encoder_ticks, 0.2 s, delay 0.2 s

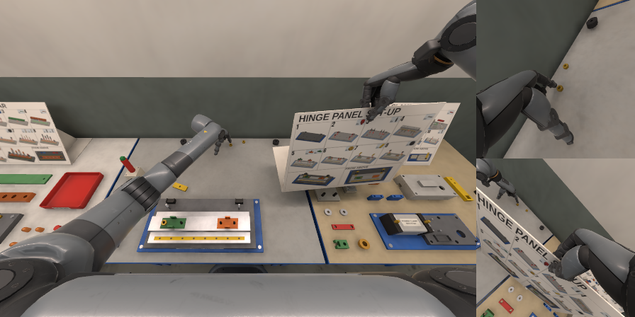R joints 25 87 1 116 94 -92 23, 492 -361 393, -28 -2 -96, 94 22 -28, 0, tips 17 37 123, 24 52 125, 6 50 122, -13 47 121. L joints 43 18 -38 62 38 -55 4, 696 82 40, -6 3 -100, -86 50 7, 70, tips 17 13 122, 29 -104 124, 6 -43 74, -13 -40 67. Torso joints 767. Base. Head 0 52. Camera 126 0 665, 61 0 -79, 0 -100 0
2327,3043,2056,3369,3117,1003,2306,0,17,37,123,24,52,125,6,50,122,-13,47,121,2539,2251,1614,2754,2479,1423,2094,70,17,13,122,29,-104,124,6,-43,74,-13,-40,67,767,0,0,2048,2048,2640

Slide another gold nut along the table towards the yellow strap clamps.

2332,3042,2052,3368,3117,1001,2307,0,22,68,108,22,32,116,6,46,120,-13,43,119,2540,2232,1605,2711,2474,1456,2091,70,17,12,122,29,-106,124,6,-43,75,-13,-40,66,767,0,0,2048,2048,2640
